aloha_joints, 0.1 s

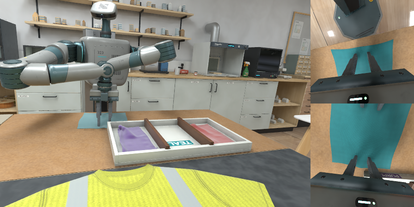R joints 74 35 -84 128 -102 96 -71, 449 -127 13, -1 -1 -100, 29 96 -1, 39. L joints 96 -6 -107 132 82 -73 121, 280 -75 13, 0 0 -100, 29 96 0, 39. Torso joints 589. Base. Camera 1335 -382 343, -83 51 -23, 51 86 6
[1.670, -0.098, -1.873, 2.301, 1.431, -1.273, 2.107, 0.31, 1.297, 0.615, -1.461, 2.241, -1.774, 1.677, -1.241, 0.31, 0.589, 0.000, 0.000, 0.000]

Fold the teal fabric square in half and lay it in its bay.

[1.666, -0.100, -1.877, 2.298, 1.427, -1.272, 2.107, 0.23, 1.292, 0.618, -1.463, 2.239, -1.779, 1.672, -1.246, 0.23, 0.588, 0.000, 0.000, 0.000]
